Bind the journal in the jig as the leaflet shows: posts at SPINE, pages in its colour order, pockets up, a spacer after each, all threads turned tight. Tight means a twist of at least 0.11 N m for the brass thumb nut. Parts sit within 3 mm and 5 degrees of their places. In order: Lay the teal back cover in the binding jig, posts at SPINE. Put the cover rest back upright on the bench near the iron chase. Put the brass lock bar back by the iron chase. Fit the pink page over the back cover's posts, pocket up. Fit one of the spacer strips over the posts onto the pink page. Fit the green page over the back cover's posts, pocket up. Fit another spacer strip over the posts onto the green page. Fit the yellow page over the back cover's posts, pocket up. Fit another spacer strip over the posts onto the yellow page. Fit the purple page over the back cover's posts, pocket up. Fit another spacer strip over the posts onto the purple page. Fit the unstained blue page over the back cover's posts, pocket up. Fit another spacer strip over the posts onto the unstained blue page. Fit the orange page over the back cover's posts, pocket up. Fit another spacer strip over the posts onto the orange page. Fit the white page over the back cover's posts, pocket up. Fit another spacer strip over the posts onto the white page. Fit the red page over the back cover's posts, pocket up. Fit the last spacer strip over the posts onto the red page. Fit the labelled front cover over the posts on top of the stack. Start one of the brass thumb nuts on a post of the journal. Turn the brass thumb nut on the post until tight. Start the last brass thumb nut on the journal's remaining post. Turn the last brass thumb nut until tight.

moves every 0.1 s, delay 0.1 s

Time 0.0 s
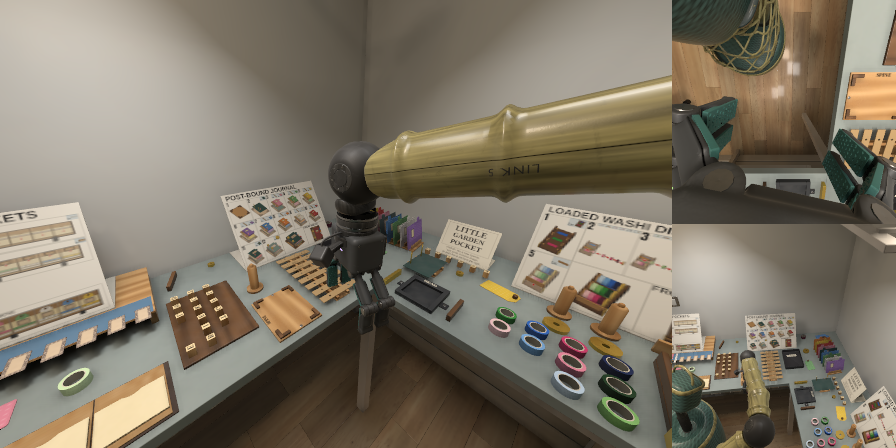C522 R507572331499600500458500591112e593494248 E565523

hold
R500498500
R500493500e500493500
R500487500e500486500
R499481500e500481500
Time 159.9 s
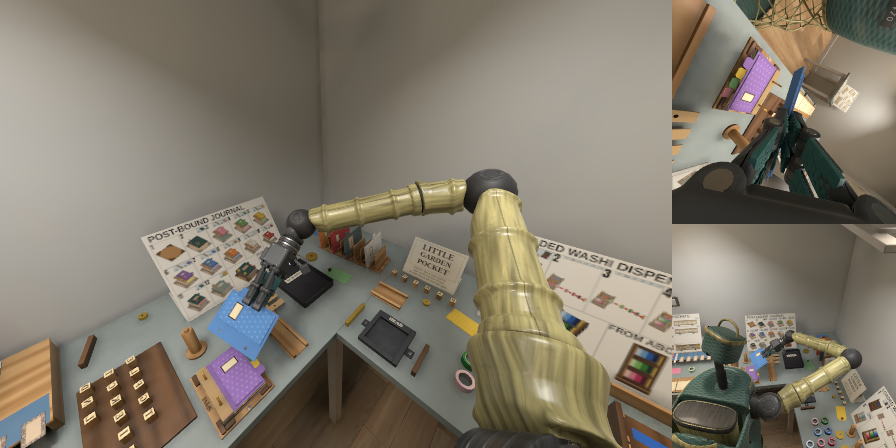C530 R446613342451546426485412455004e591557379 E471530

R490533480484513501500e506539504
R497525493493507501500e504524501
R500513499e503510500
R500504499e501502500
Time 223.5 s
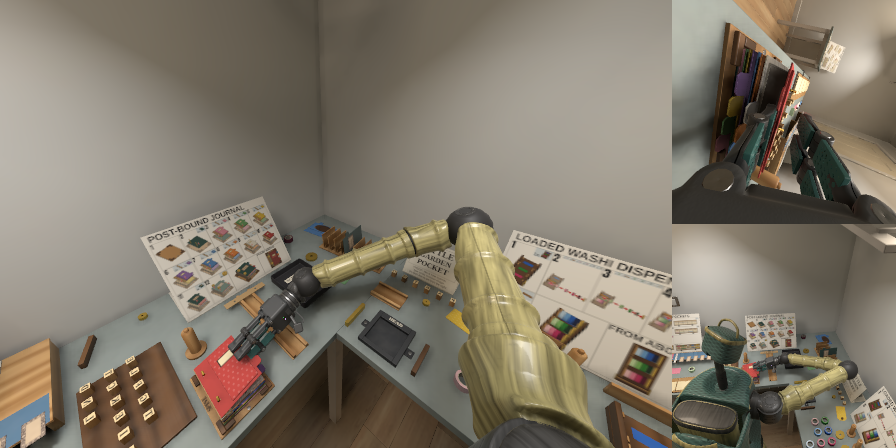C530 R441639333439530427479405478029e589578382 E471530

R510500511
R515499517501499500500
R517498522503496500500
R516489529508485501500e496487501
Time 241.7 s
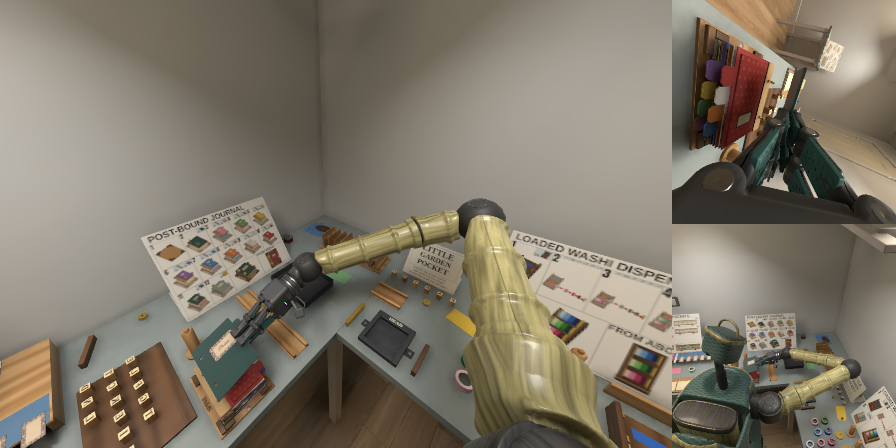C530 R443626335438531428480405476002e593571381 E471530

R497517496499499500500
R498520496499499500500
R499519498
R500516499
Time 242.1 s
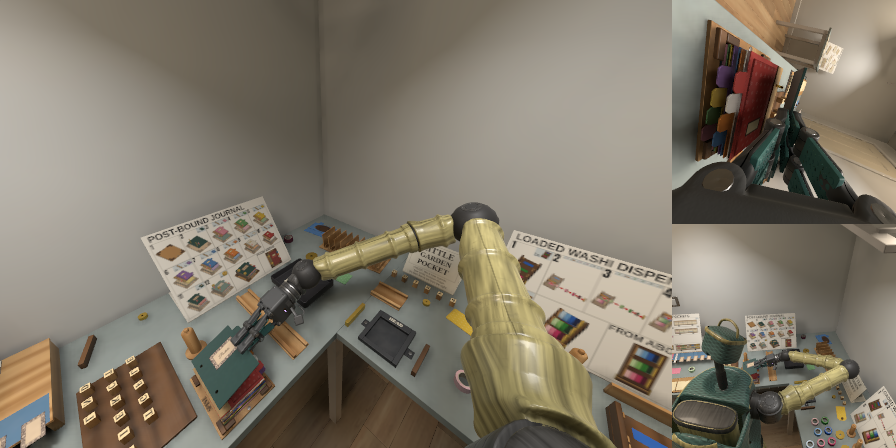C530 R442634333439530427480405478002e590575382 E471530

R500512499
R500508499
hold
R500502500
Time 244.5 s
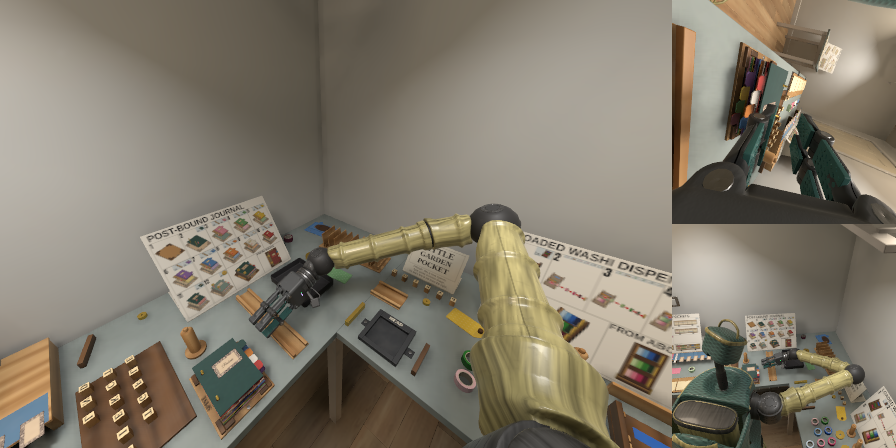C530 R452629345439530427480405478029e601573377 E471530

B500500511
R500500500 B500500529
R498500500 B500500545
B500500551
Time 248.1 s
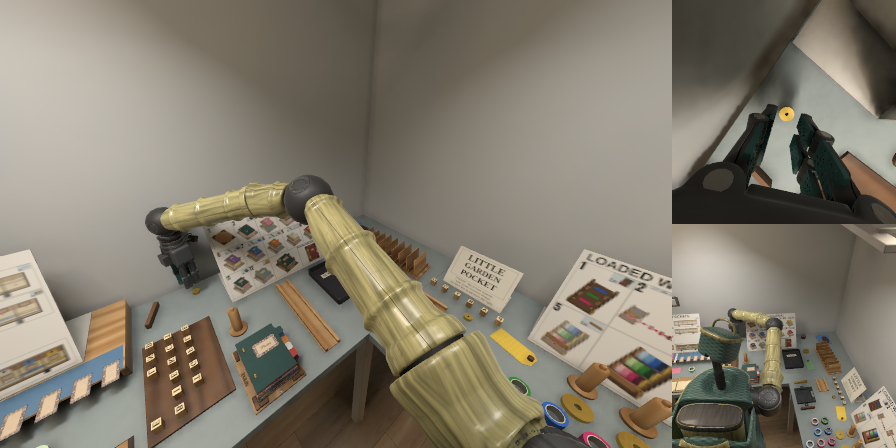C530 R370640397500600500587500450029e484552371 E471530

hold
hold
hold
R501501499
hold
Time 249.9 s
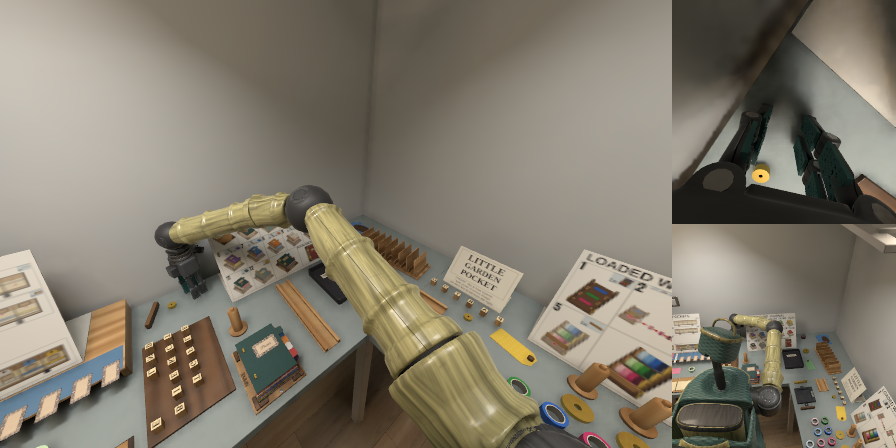C530 R371652398500600500586500450040e483559372 E471530

hold
R500493499
R499485498
R496474494500506500500
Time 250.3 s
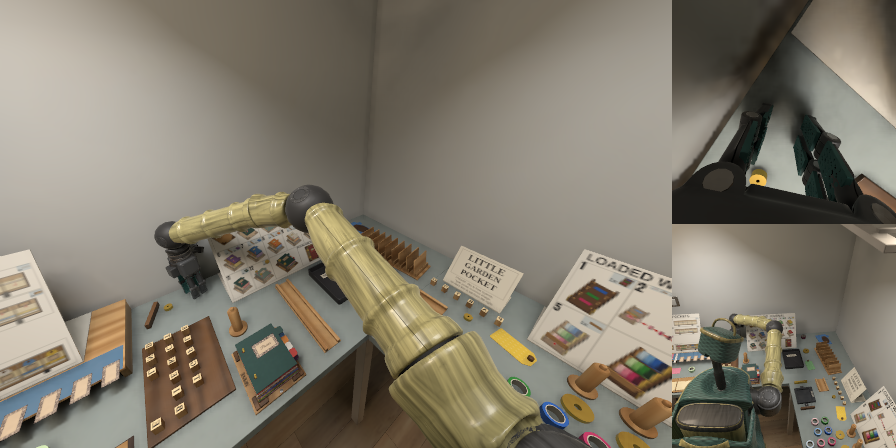C530 R371651397500600500586500450040e484557372 E471530

R491469488500514500500e496484494
R483478479500524500500
R477491472500532500500
R476498470499533500500
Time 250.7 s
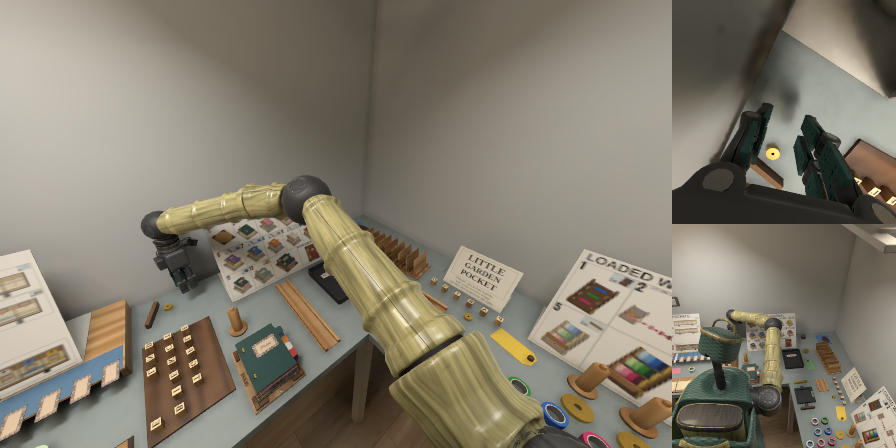C530 R366640391500600500570500429040e478550367 E471530

R478498473499530500500e480495485
R485498481500522500500e485497489
R491499489500514500500
R496499495
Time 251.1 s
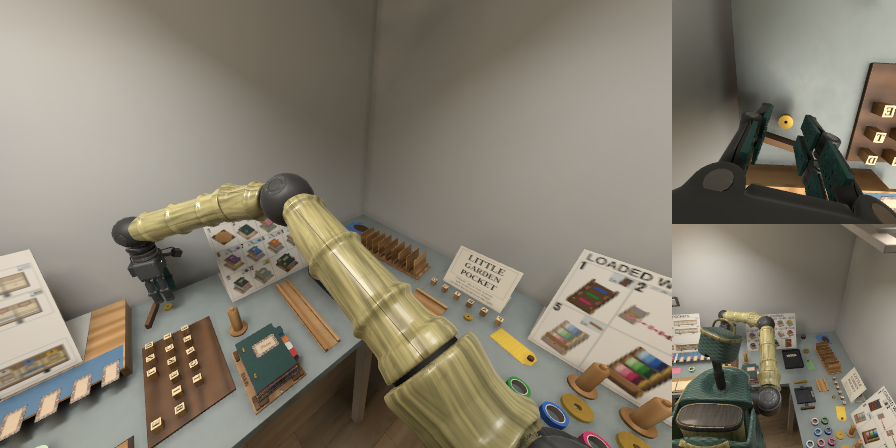C530 R358640381500600500538500407040e471548362 E471530

R499499498
R500500499
hold
R500501500
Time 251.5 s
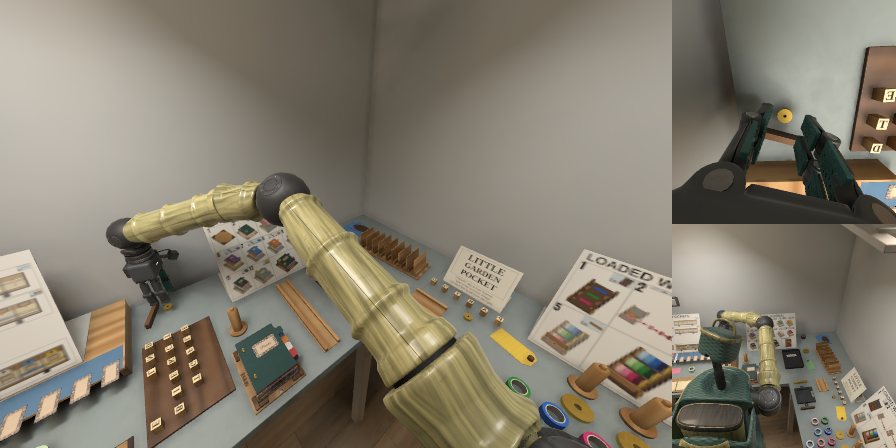C530 R357640380500600500535500406040e471548362 E471530

R500507500
R501514500
R501521499
R500524499
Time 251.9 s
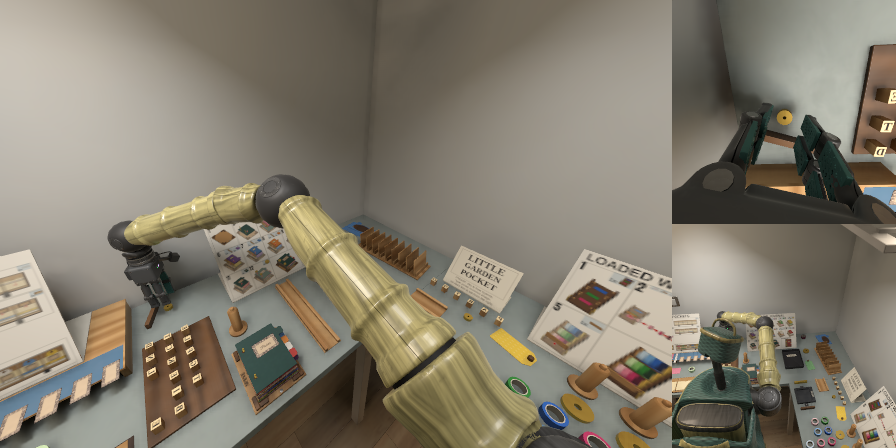C530 R357644380500600500535500406040e471551362 E471530

R500521499e498513502
R500515500e500510502
R500508500e500507502
Re500501500
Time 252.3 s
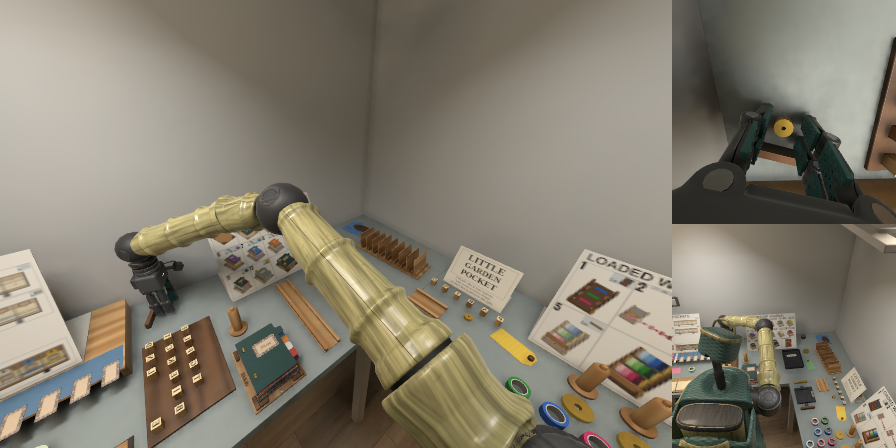C530 R357652380500600500535500406040e470555363 E471530

hold
hold
R500500500500501500475
hold
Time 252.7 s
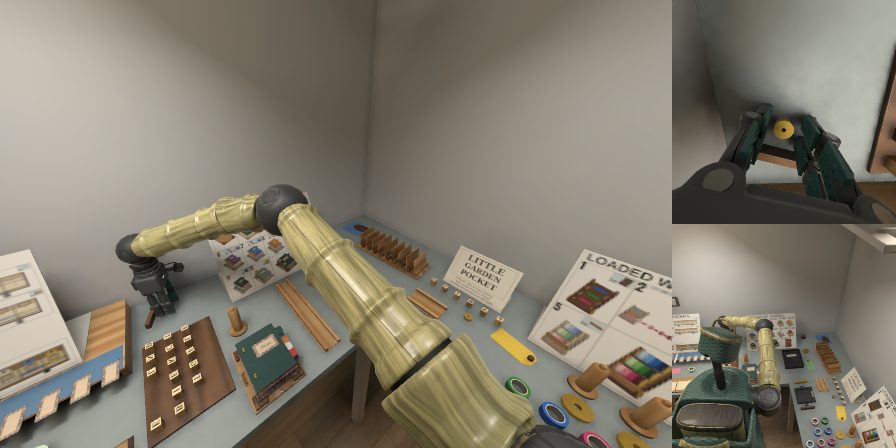C530 R357652380500600500535500406040e470555363 E471530

hold
hold
hold
hold
R500491500
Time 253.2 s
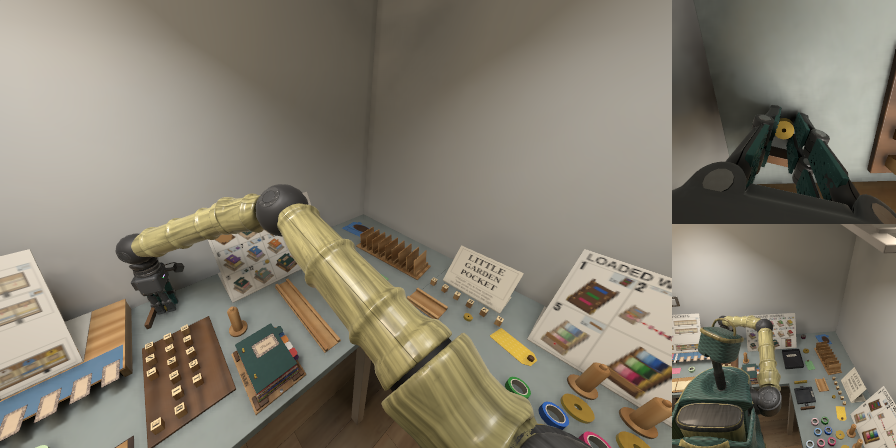C530 R357652380500600500534500406020e470555363 E471530

R502481499500497500500
R509468496499483501500
R520461491497468501500e530481514
R535460484495456502500e546482523
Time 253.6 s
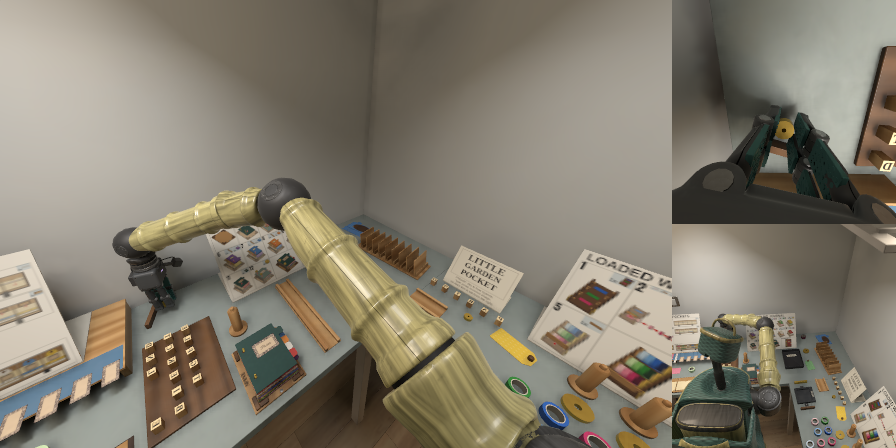C530 R360643379499600499550500413020e477548365 E471530

R549466478494449503500e558486528
R556472475494447504500e563490528
R559478473494447505500e563495525
R561482471496448505500e563499522
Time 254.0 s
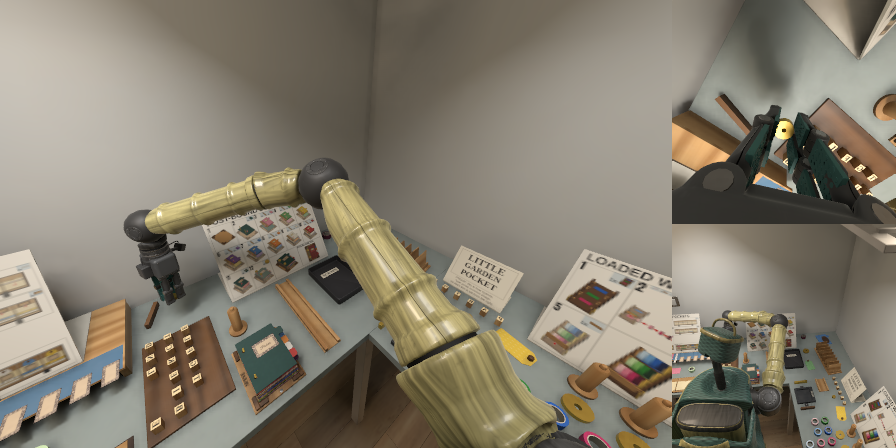C530 R381629369497600491595500470020e503542377 E471530

R561484472497450505500e562504519
R561486471499450506500e560504515
R562488470500449506500e558505512
R562491469502449505500e556506509
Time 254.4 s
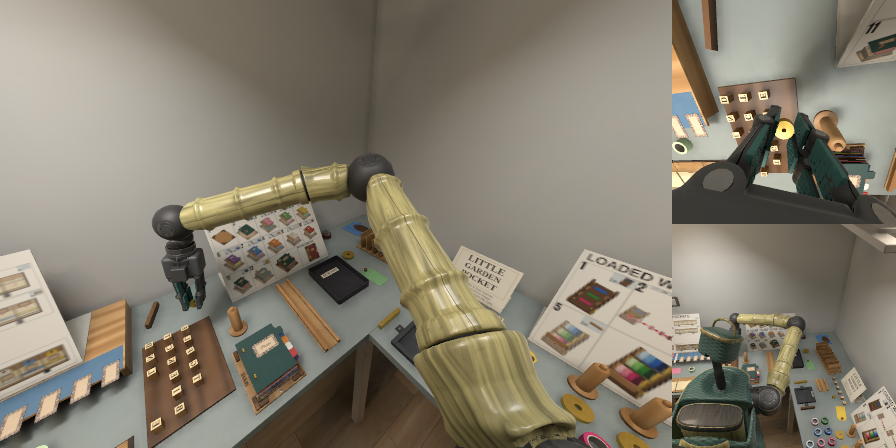C530 R407623357496599486590509543020e529543383 E471530

R561494469504449504500e551506506
R560499469506447503500e546504503
R557505470508446502500e540504501
R547517474508451501500e527508501
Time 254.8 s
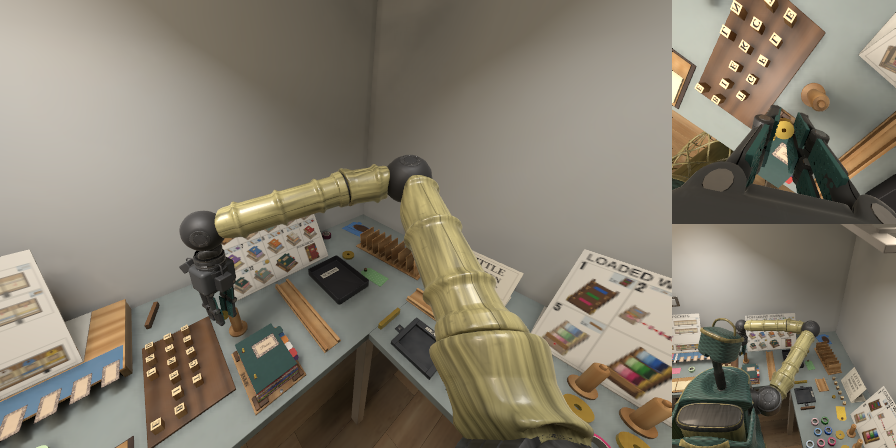C530 R432621344498600492533508594020e549545385 E471530

R534527481507458500500e516514503
R517528490505473499500e504514504
R505522496502488499500
R501512498
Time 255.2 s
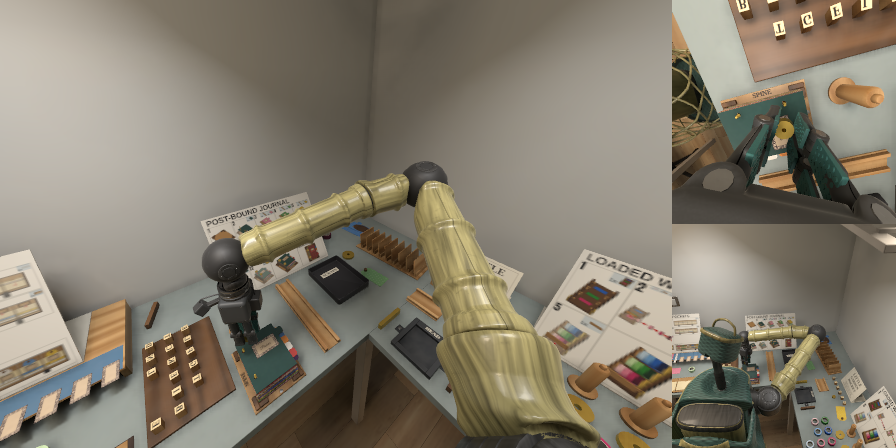C530 R445631338499600500483500598020e552550386 E471530

hold
hold
hold
R492502498
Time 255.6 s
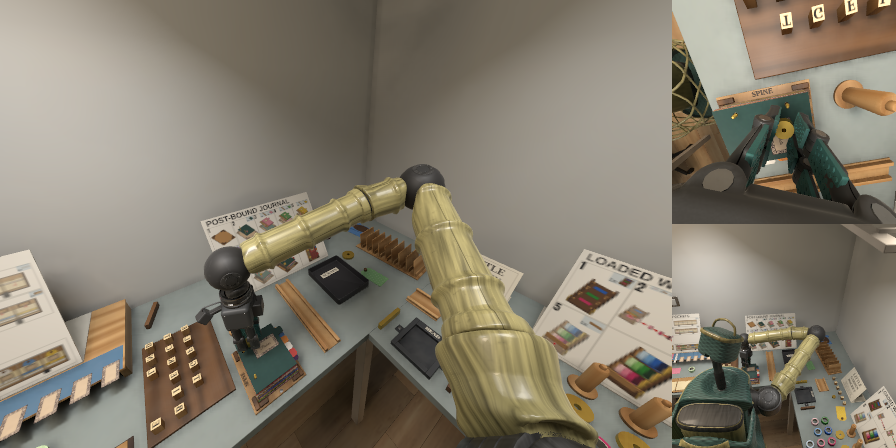C530 R445633338500600500481500598020e552550386 E471530

R487504496
R487507496
R491509497
R495509498e494508502
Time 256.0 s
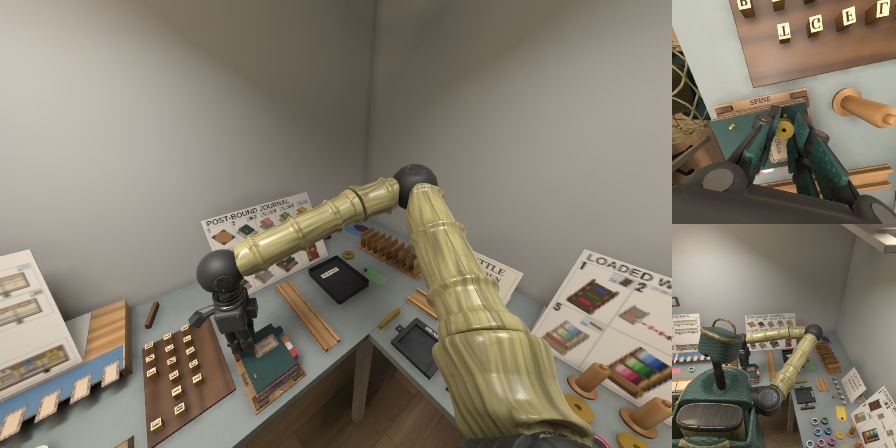C530 R440635336500600500481500598020e546551387 E471530

R498507499
R499506500
R499504500
hold
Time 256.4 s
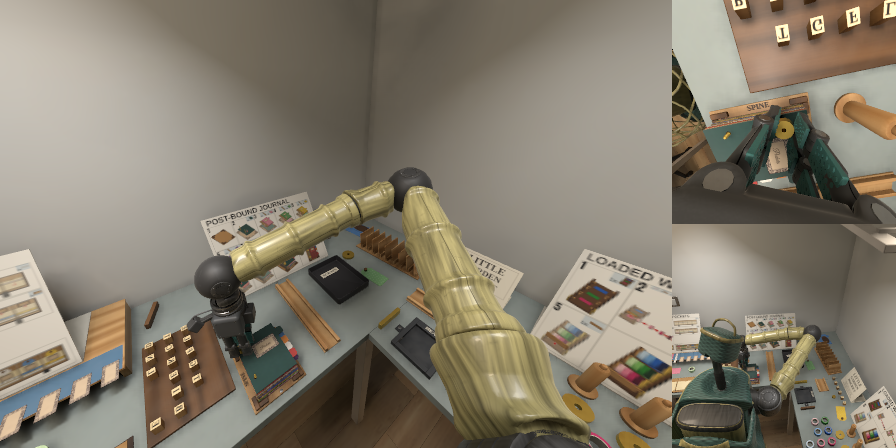C530 R439638336500600500481500598020e545553387 E471530

R500500499
hold
hold
R500500500500521500500e500499500
R500500500499542500500
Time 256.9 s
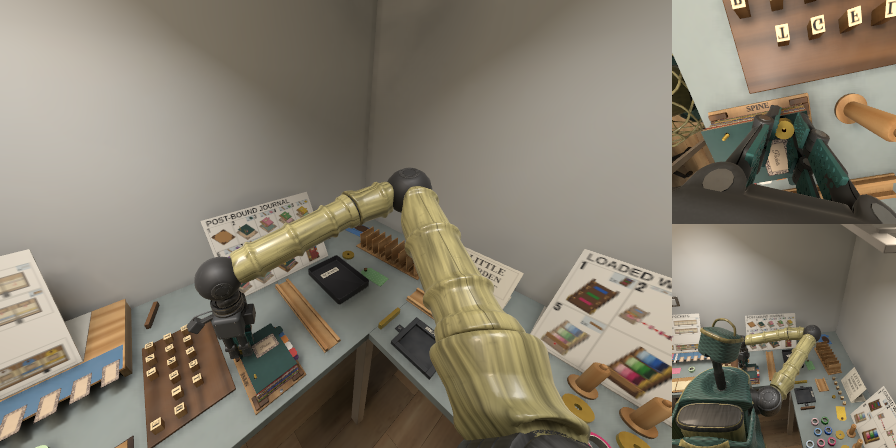C530 R439638336500600500484500599020e545553387 E471530

R500500500499550500500e500494499
R500500500499549500500e500496499
R500500500499550501500e501496499
R500500500499550501500
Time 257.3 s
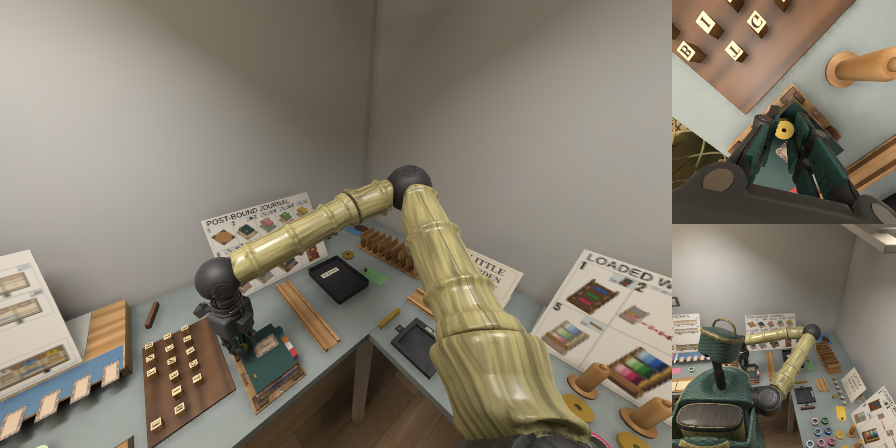C530 R439638336500600500555500584020e545550386 E471530

R500500500499550500500e500494499
R500500500499550500500e500496499
R500500500499550500500e500495499
R500500499499550500500e499493498
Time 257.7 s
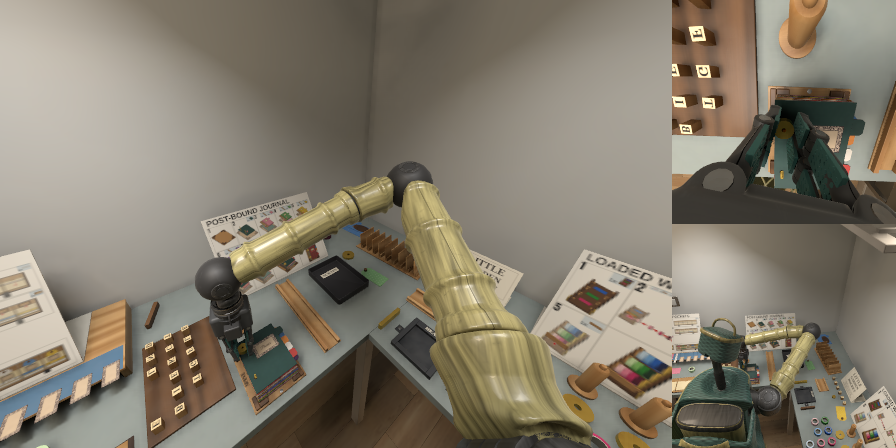C530 R439639336500600500597500524020e544547386 E471530

R500500499499551500500e499493498
R500500499499552500500e499493498
R500500500499552500500e499492498
R500500500499553500500e499492498
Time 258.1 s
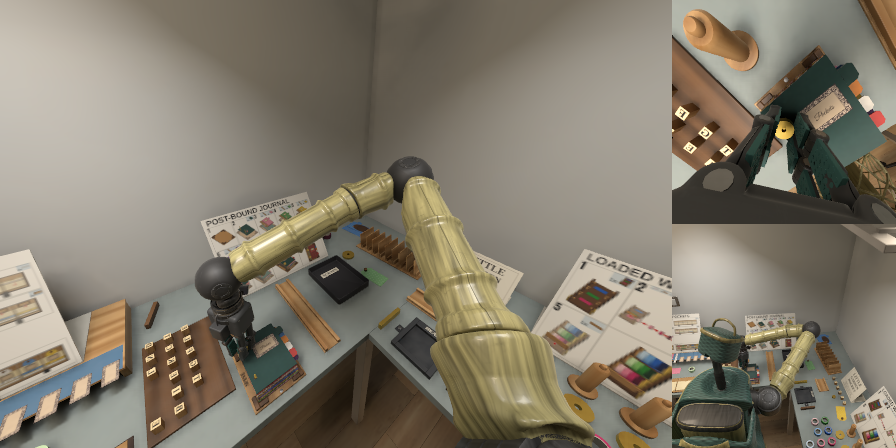C530 R439639336500600500586500449020e544544385 E471530

R500500500499553500500e497492497
R500500499499552500500e497492497
R500500499499552500500e498492497
R500500499499553500500e497492497
